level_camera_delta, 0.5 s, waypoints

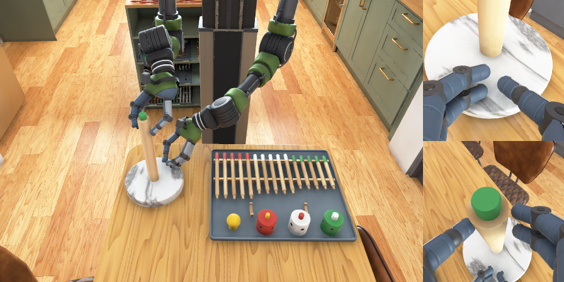R -174 576 656, -37 68 -63, -87 -2 50, 37, tips 0 -28 145, 12 26 147, -12 27 146. L -133 762 704, -56 56 -61, -73 1 68, 8, tips 0 13 145, 12 -12 147, -12 -13 147. Base. Camera 1762, 0 69 72, 100 0 0

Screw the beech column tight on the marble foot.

R497497497498394498491t500505500i500495500m500495500 L502516500503500499509t500501501i500499500m500482506 B500500500
